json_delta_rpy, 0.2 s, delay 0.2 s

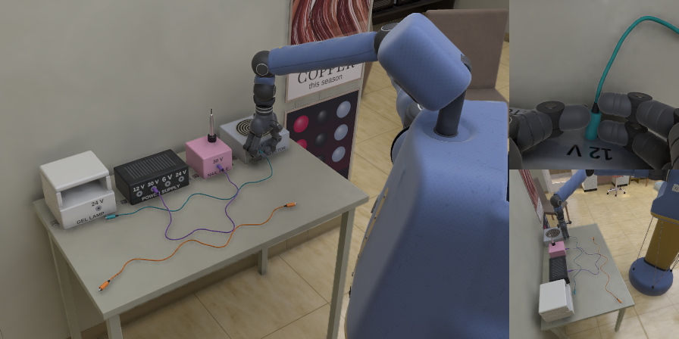R 639 -774 37, -1 1 -100, 52 86 1, 6, tips 0 -15 158, 15 13 159, -15 14 160. Base. Camera 80 1024 1257, 26 -78 -56, -95 -32 2

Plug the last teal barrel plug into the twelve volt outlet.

{"arm": {"grip": 0.12, "thumb": {"thumb_x": 0.0, "thumb_y": 1.1, "thumb_z": -0.5}, "middle": {"middle_x": 0.0, "middle_y": -1.2, "middle_z": 0.0}}}
